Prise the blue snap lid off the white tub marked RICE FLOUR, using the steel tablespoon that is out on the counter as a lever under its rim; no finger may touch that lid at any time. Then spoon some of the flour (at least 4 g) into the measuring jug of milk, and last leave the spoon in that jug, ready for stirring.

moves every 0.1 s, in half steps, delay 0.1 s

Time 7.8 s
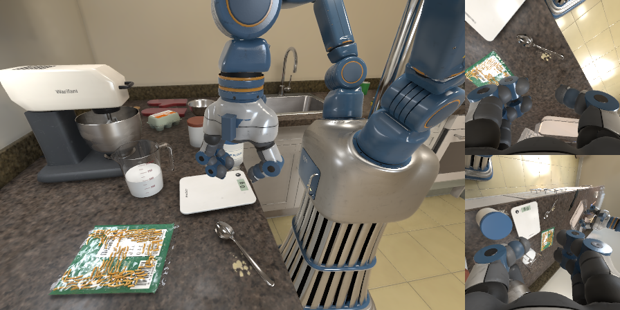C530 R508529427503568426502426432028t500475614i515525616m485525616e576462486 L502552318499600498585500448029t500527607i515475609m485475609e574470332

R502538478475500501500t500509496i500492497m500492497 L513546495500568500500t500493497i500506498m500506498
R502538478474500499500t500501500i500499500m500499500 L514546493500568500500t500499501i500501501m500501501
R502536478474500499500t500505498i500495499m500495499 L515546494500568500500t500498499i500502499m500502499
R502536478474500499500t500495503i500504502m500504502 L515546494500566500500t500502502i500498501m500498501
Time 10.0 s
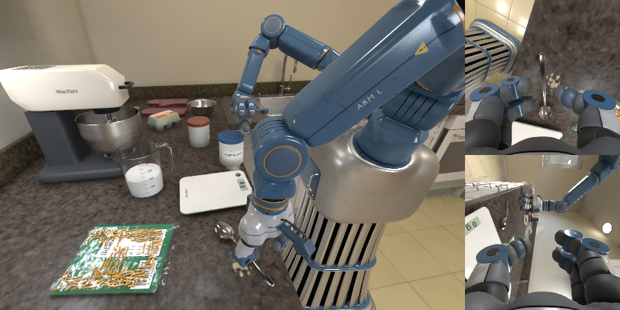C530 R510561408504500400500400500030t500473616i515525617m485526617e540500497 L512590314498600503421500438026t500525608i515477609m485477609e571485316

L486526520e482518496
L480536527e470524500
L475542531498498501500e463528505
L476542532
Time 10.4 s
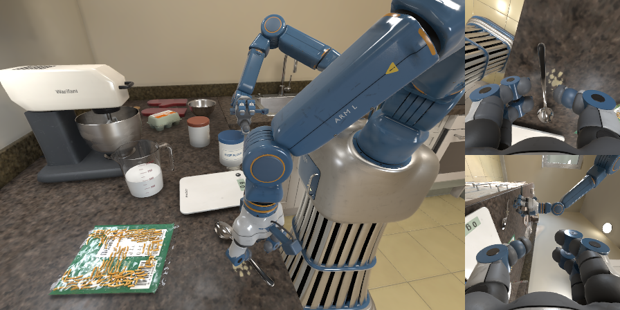C530 R510561408504500400500400500030t500473616i515525617m485526617e540500497 L508598319498600502422500438026t500525608i515477609m485477609e565490316

L477540530
L482534521
L488528515
L493520509
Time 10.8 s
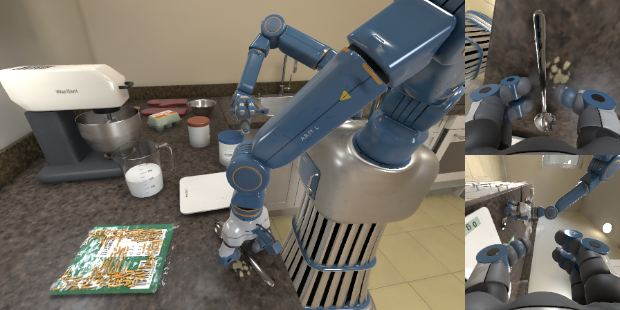C530 R510561408504500400500400500030t500473616i515525617m485526617e540500497 L504606324498600502422500438026t500525608i515477609m485477609e558496317

L496512506
hold
L503504501
hold
R500500500 L503502501t500501501
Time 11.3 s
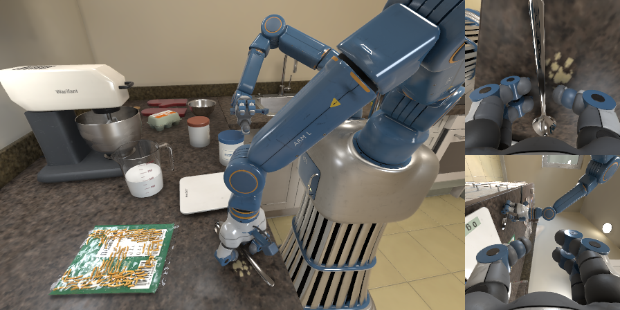C530 R510561408504500400500400500030t500473616i515525617m485526617e540500497 L503607325498600502422499438025t500525607i515477609m485477609e557497318

Lt500499501i500502500m500502500
Lt500496501i500504500m500504500
hold
Lt500496500i500505500m500505500
Lt500496500i500505500m500505500
Lt500496500
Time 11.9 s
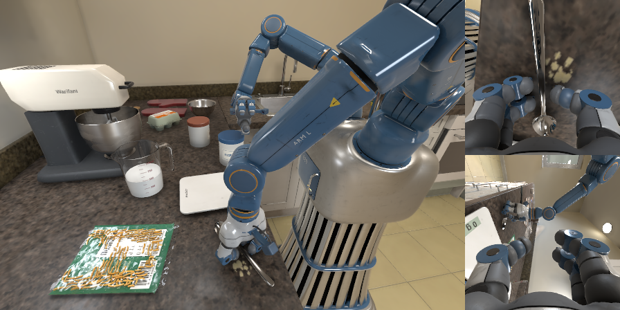C530 R510561408504500400500400500030t500473616i515525617m485526617e540500497 L503607325498600502422499438017t500521607i515481609m485481609e557497318

Lt500496501i500505500m500505500
Lt500496501i500505500m500505500
Lt500496501i500505501m500505501
Lt500496501i500506503m500506503
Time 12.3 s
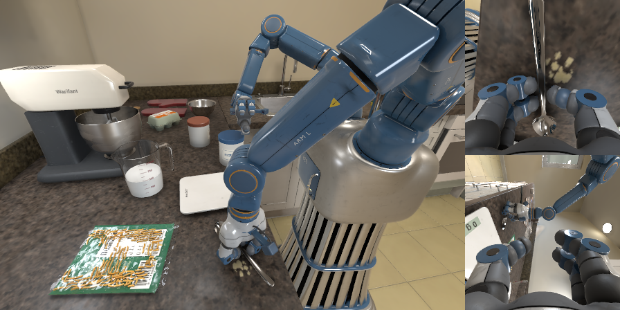C530 R510561408504500400500400500030t500473616i515525617m485526617e540500497 L503607325498600502422499438008t500516607i515485609m485485609e557497318

Lt500501501i500500499m500506502
Lt500500499i500501498m500502498
Lt500497498i500502497m500502496
Lt500495496i500505496m500502495
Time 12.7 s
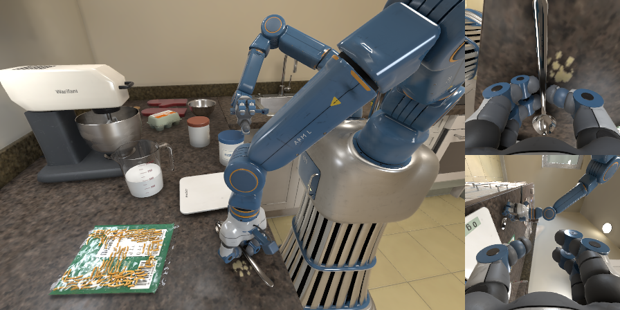C530 R510561408504500400500400500030t500473616i515525617m485526617e540500497 L503607325498600502422499438005t500515608i515487610m485489611e557497318

Lt500495497m500503496
hold
Li500504498
hold
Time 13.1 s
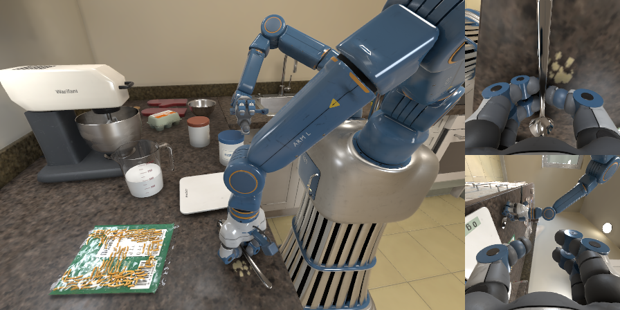C530 R510561408504500400500400500030t500473616i515525617m485526617e540500497 L503608325498600502422500438003t500514606i515488609m485488609e557497318

hold
L502498499
L502492499
L500482500
L501472502
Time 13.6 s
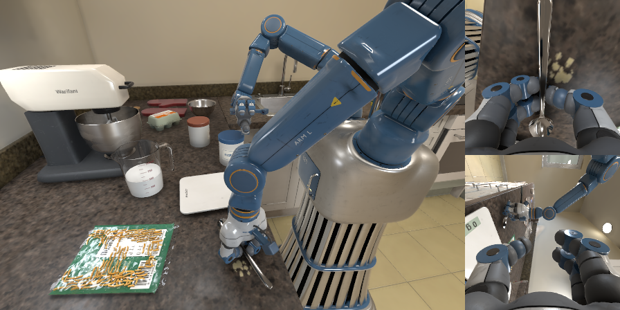C530 R509561408504500400500400500030t500473616i515525617m485526617e540500497 L503606325498600502422500438003t500514607i516488609m485488609e558496318

L501462502
L498456505500498500500
L497454520504490499500
L495452538505480496500
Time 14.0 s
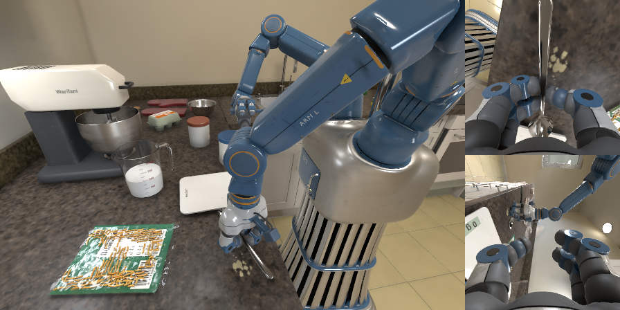C530 R510561408504500400500400500030t500473616i515525617m485526617e540500497 L503597327498600503424501435003t500514607i516488609m485489609e561490319

L493452556506470493500
L489452568508464493500
L488452573508462493500
L488450573508462493500
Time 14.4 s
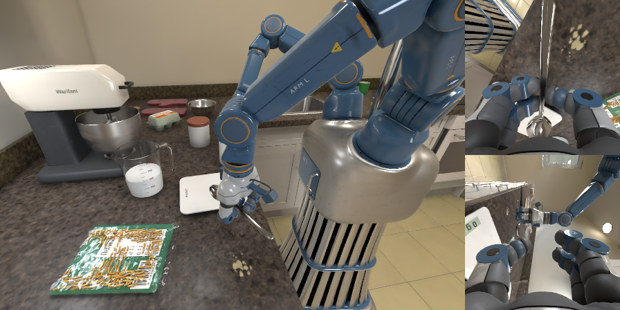C530 R509561408504500400500400500030t500473616i515525617m485526617e540500497 L501586341502600508444508418002t500513606i516488609m485489609e560485325

L489452574508460493500
L489452574508460493500
L488452573508462493500
L488452573510462492500
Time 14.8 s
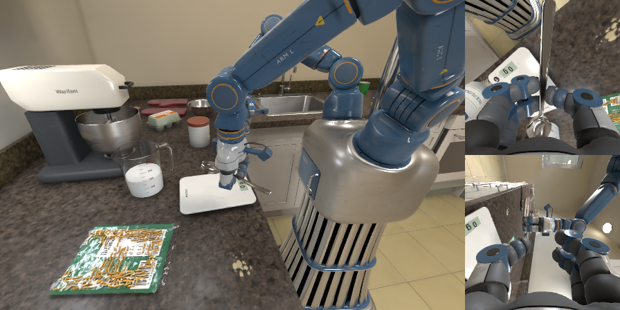C530 R510561408504500400500400500030t500473616i515525617m485526617e540500497 L498575358504599515472515405002t500513606i516488609m485489609e559480332

L488452573510460492500
L488452573508462493500
L490456572507466495500
L492462569507472495500
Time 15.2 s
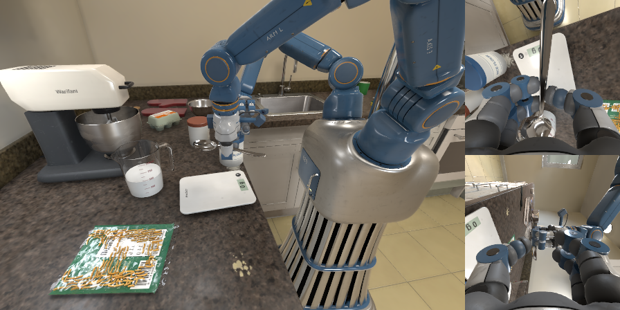C530 R509561408504500400500400500030t500473616i515525617m485526617e540500497 L495565374504597522501522402002t500513606i516488609m485489609e559477339

L495472566505484496500
L497482561502492499500
L497488556
L499492549
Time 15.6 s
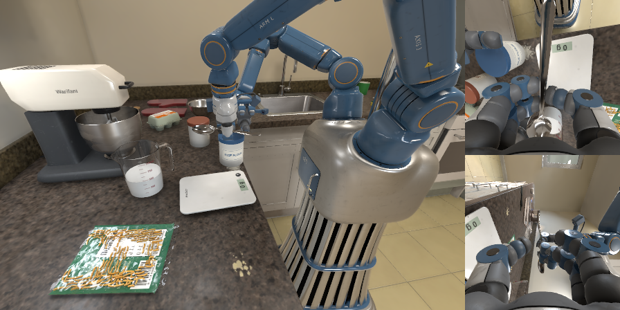C530 R509561408504500400500400500030t500473616i515525617m485526617e540500497 L494560388503597524510524403002t500513606i516488609m485489609e556476344

L501494532
L499496515
L500498506
Li498504498m500503498
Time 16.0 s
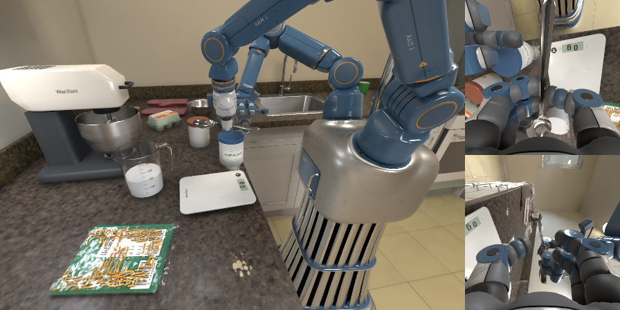C530 R510561408504500400500400500030t500473616i515525617m485526617e540500497 L494560393503597524510524403002t500513606i516488609m485489609e555476347

hold
hold
hold
R501500491t500502500i500498500m500498500 L499498498497496497500
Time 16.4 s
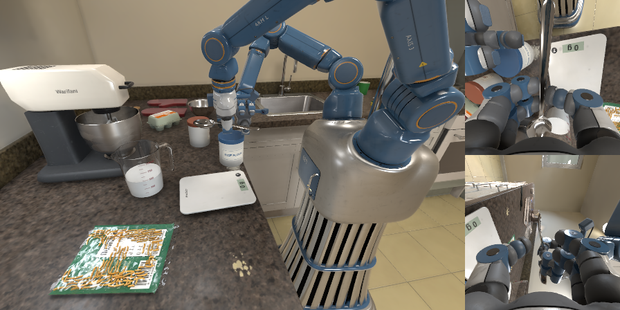C530 R510561408504500400500400500030t500473616i515525617m485526617e540500497 L494560393503597525509524403002t500513606i515488609m485489609e555476347

R502500482t500505500i500495500m500495500 L497496499492492495500
R501498474 L497498499491490493500
R502498470t500505500i500495500m500495500e489502483 L499498498492492495500
R502498465t500502499i500499499m500499499e488500479 L499498498495496498500
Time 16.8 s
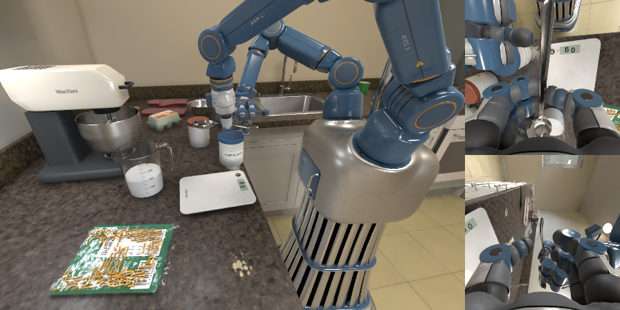C530 R510561403504500400500400500022t500477616i515522617m485522617e539501495 L493559392506598519517518403002t500513606i515488609m485489609e554477349

R502498465t500508496i500493497m500493497
R502498471498500501500t500502499i500498499m500498499
R501498480t500508497i500493498m500493498
R501498491t500512493i500490495m500490495
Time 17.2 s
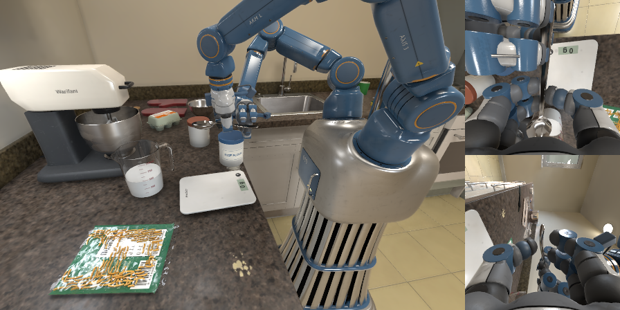C530 R510561396504499400500400501013t500482614i515518616m485518616e536502491 L493559392506598518517517403002t500513606i515488609m485489609e553477350

Rt500514491i500488493m500488493
Rt500496502i500503501m500503501
Rt500490506i500507505m500506504
Rt500491506i500508505
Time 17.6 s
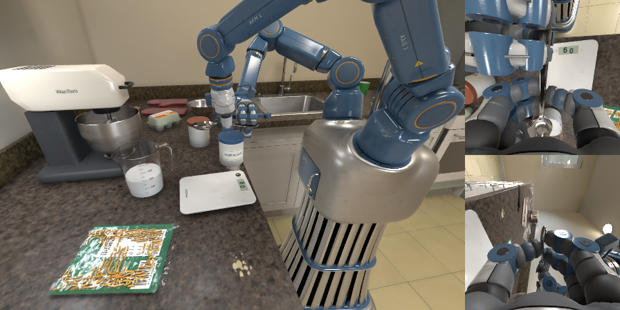C530 R510561396504499400500400501007t500485612i515514614m485515615e536502491 L493559392506598518517517403002t500513606i515488609m485489609e553477350

Rt500499501i500501501m500501501
Rt500507496i500495497m500494497
Rt500503501i500496501m500496501
Rm500497501
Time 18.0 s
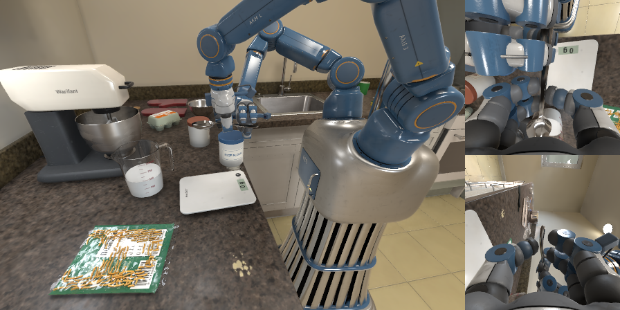C530 R510561396504499400500400501006t500486613i515515615m485515616e536502491 L493559392506598518517517403002t500513606i515488609m485489609e553477350

Rt500500503i500499502m500499502
Rt500503501i500495503m500495503 Li500504497m500503499
Rt500504500i500493502m500494502
Rt500505500i500493501m500493501
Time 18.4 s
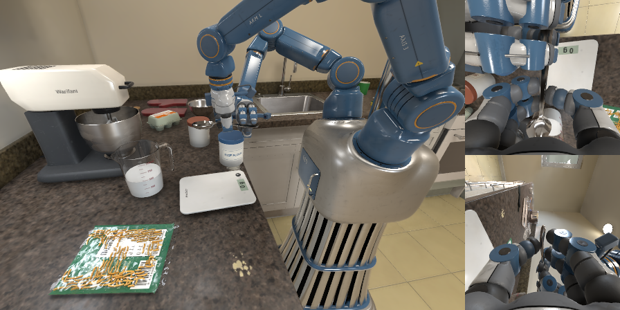C530 R510561396504499400500400501004t500486616i515513621m485513620e536502491 L493559392506598518517517403002t500513606i515488609m485488610e553476350

Rt500505500i500493498m500495499
Rt500504497i500495497m500494497
Rt500508494i500492495m500490494
Rt500512490i500490493m500487491
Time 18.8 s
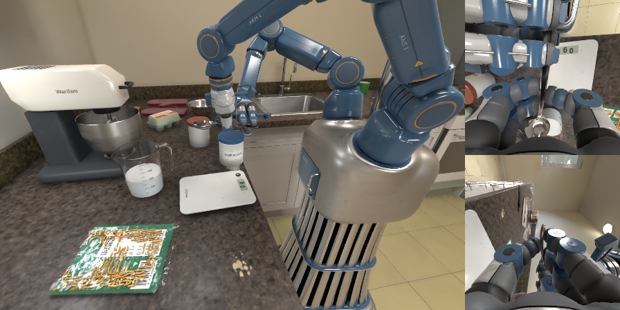C530 R510561396504499400500400501000t500487616i515509620m485511621e536502491 L493559392506598518517517403002t500513606i515488609m485489610e553477350

Rt500512491i500491494m500489492
Ri500492495
Rt500510493
Rm499488493
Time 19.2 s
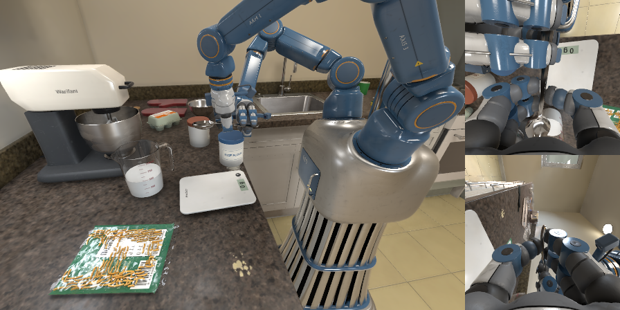C530 R510561396504499400500400501000t500489614i515510619m485511620e536502491 L493559393506598518517517403002t500513606i515488609m485489610e553477350

Rt500511492i500489493m499485491 Lt500498499i499503498
Rt500515488i500484490m499481487 Lt500499499i500501499m500501499
Rt500516488m499480487 Lt500501500i500499500m500499499
Rt500516488 Lt500502500m500498499
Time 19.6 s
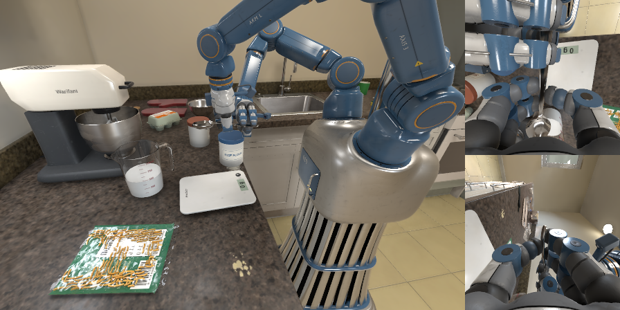C530 R510561396504499400500400501000t500490614i515509619m485511620e536502491 L493559392506598518517517403003t500513606i516487609m485488610e553476350

Ri500484489 Lt500502500i500498500m500498499
Lt500503500i500498499m500497499
Lt500506500i500494499m500493499
Lt500512501i500487499m500487499
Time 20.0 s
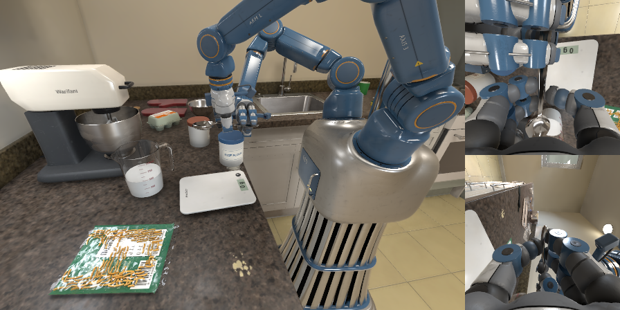C530 R510561396504499400500400501000t500490614i515510619m485511620e536502491 L493559392506598518517517403009t500516606i516485609m485484609e553477350

Lt500516501i500482500m500482499
Lt500519503i500481502m500478499
Rt500515488i501481488 Lt500521507i500481506m500478505
Lt500520508i500480508m500480508
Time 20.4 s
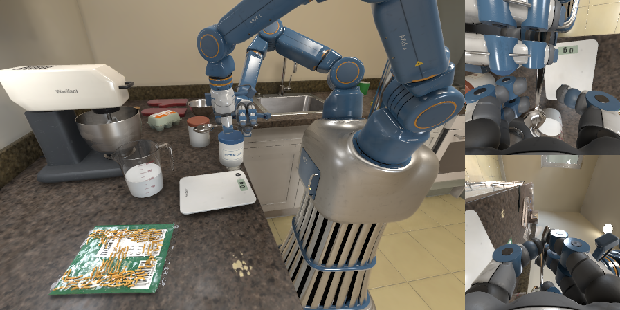C530 R510561396504499400500400501000t500490614i514511620m484509619e536502491 L493559392506598518517517403046t500534610i516467611m485465609e554476350

Lt500520506i500479507m500481508
Lt500520504i500480504m500482505
Lt500522501i500479501m500481502
Lt500520500i500480500m500480500
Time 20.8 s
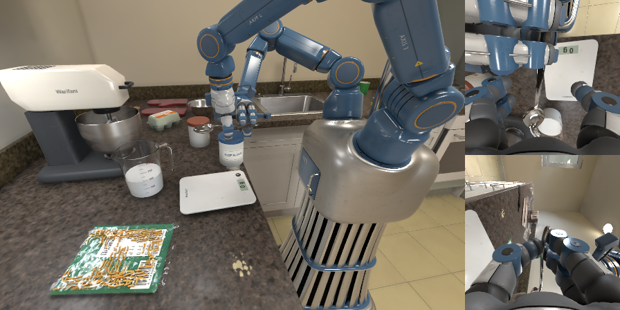C530 R510561396504499400500400501000t500490614i514511620m484509619e536502491 L493559392506598518517517403090t500557617i516444618m485444618e554476350

Ri502480487
Lt500508499
hold
hold
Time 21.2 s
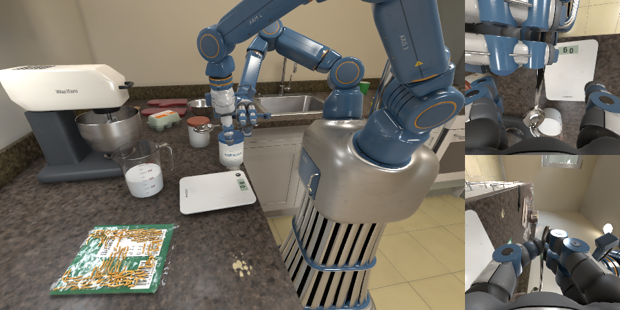C530 R510561396504499400500400501000t500490614i514511620m484509619e536502491 L493559392506598518517517403115t500572616i516430617m485429617e554476350

Lt500501500
hold
L500496500
L499488498
L500478496
R503500501 L500468494502498499500
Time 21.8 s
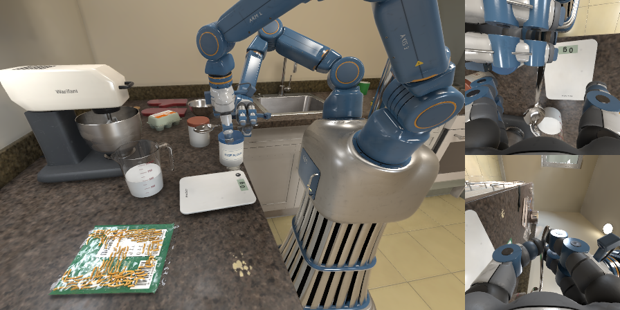C530 R510561396504499400500400501000t500490614i514511620m484509619e536502491 L493557392506598518517517403115t500572615i516430617m485429617e554476350

R506500504t500514489i503480486 L499462492503496497500
R517498517501500497500 L500470494507490495500
R531496533500498496500 L501480497514482491500
R546496549500496496500 L506492500520474486500
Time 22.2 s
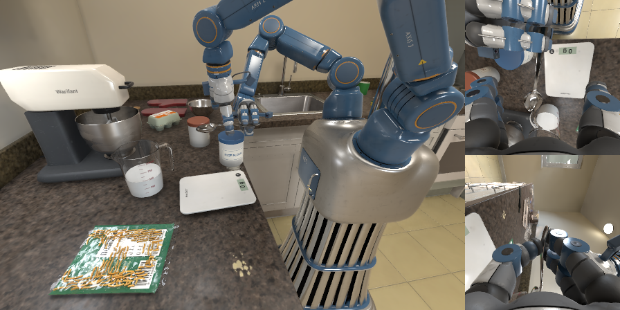C530 R514561400504500400498400500000t500490614i515511620m484509619e539500494 L493550391509596525526522406115t500572616i516430617m485429617e556475348

R556496560502496493500 L507500502526468484500
R562494563501496491500 L507504502528466483500
R562494564501494491500 L507504502528466483500
R562494564499494492500 L507504502528464483500
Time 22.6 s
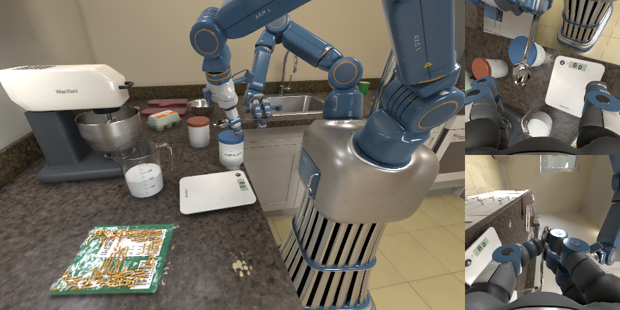C530 R526560414507500400491400499000t500490614i515511620m484509619e547494502 L494551391511588547552535422115t500572616i516430617m485429617e557477342

R562496564499494492500 L508506504530464483500
R562496564501494491500 L512512504529466481500
R560494565501494491500 L515518507527466481500
R560496565501494491500 L521526509528464483500
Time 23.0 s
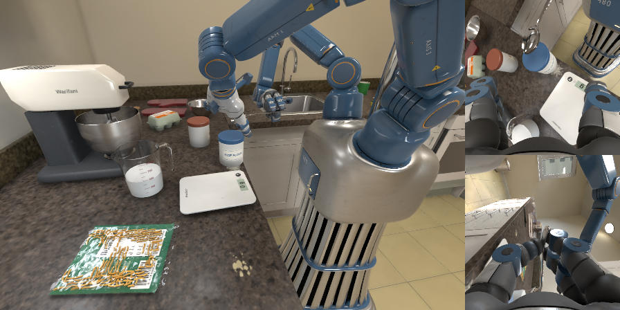C530 R540559429511500401484401498000t500490614i515511620m484509619e557489507 L496554392507574567576540448115t500572616i516430617m485429617e559479335

R562496564501494491500 L526532512528464483500
R559496561499494492500 L528534511528466483500
R552496555499496492500 L528534511530466483500
R539496541500496494500 L528536511530464483500
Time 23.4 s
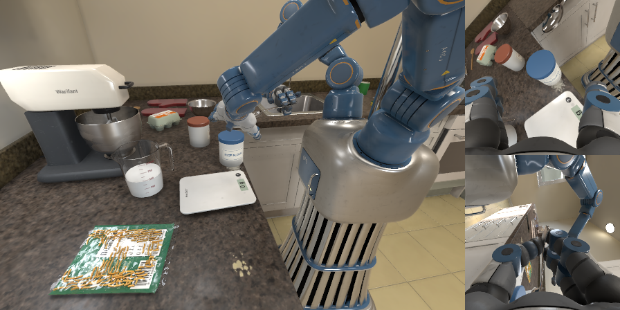C530 R553558442514499401478403498000t500490614i515511620m484509619e565485511 L502561395495557582591537480115t500572616i516430617m485429617e561483326

R524498525501496497500 L528536511528464483500
R513500512 L528536511527466481500
L526536514527466481500
L526536514528464483500
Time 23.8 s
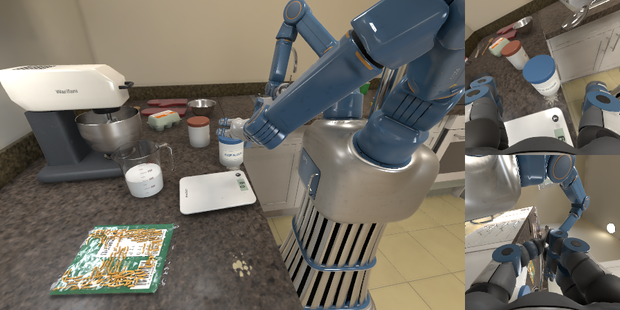C530 R556558446515500401476403497000t500490614i515511620m484509619e568484512 L508570398478540589596524513115t500572616i516430617m485429617e563494314

L526536514528464483500
L522538513528466483500
L513540512527468486500e549682426
L503542514521474488500e549676454
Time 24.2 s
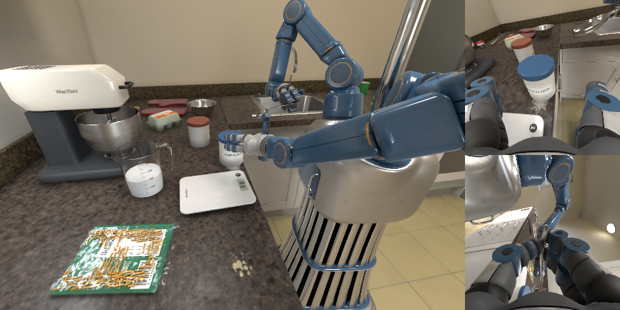C530 R556558446515500401476403497000t500490614i515511620m484509619e567484512 L513579401458525587591507542115t500572616i516430617m485429617e572527296

L498542518519480489500e515616490
Rt499514490i504480486 L495542517517480489500e485552510
L492540512512482491500e474526516
L494528507507488495500e481516511
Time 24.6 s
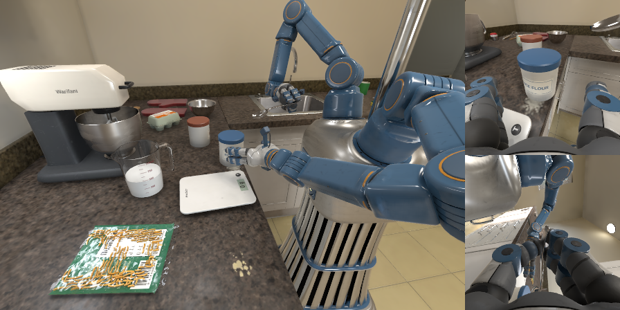C530 R556558446515499401476403497000t500490614i515511620m484509619e567484512 L512588404447518583584493555115t500572616i516430617m485429617e571545296

L497514503503492497500e489508506
Le495504504
L500502500e497500503
Le498496501
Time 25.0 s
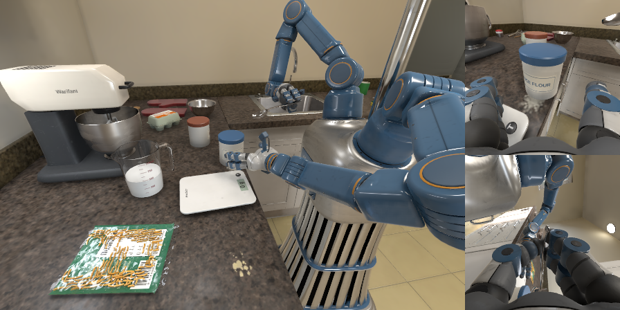C530 R556558446515499401476403497000t500490614i515511620m484509619e567484512 L511590405445518581581491557115t500572616i516430617m485429617e570546297

hold
L501500502
L495502510502500499500
L487506522
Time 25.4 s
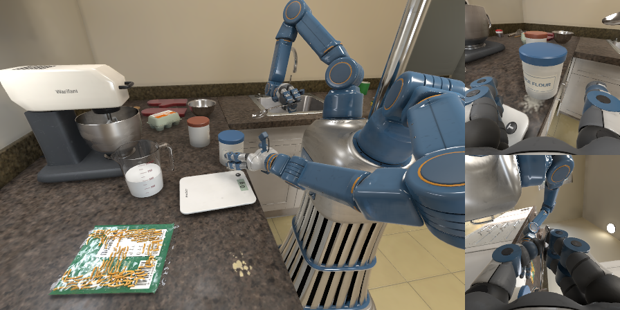C530 R556558446515499401476403497000t500490614i515511620m484509619e567484512 L511590406445517581581491557115t500572616i516430617m485429617e569546298

L476510534504500499500
L471514543506500498500
L472514545
L473512542504500499500e463524533
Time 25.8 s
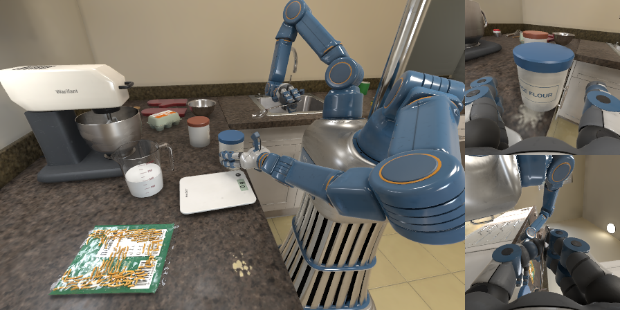C530 R556558446515500401476403497000t500490614i515511620m484509619e567484512 L505593414445515582581488557115t500572616i516430617m485429617e559550305

L476512534e474526527
L483510528504498499500
L485508523504498499500
L488506519
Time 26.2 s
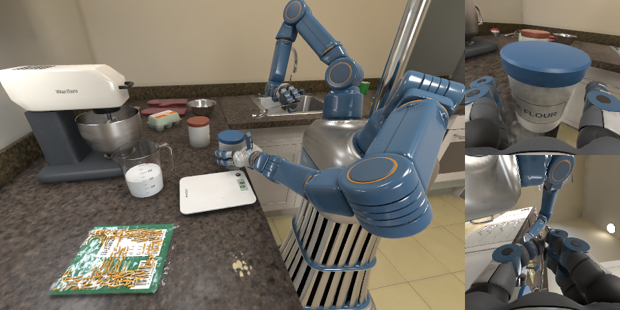C530 R556558446515500401476403497000t500490614i515511620m484509619e568484512 L500596421445514582581486557115t500572616i516430617m485429617e554555311

L492504514502500499500
L496502506
L498500501
hold
